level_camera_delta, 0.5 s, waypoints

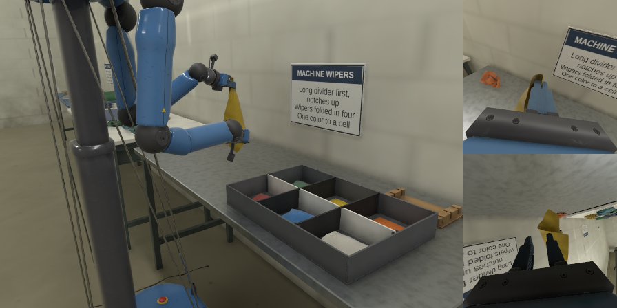R 20 342 1338, 13 39 91, -99 0 15, 28. L -2 136 1529, 59 31 75, 78 3 -62, 2. Base. Camera 512, -1 29 96, 100 5 0

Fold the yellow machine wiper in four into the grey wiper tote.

R491498510498504501500 L499498503517497511498 B500500500
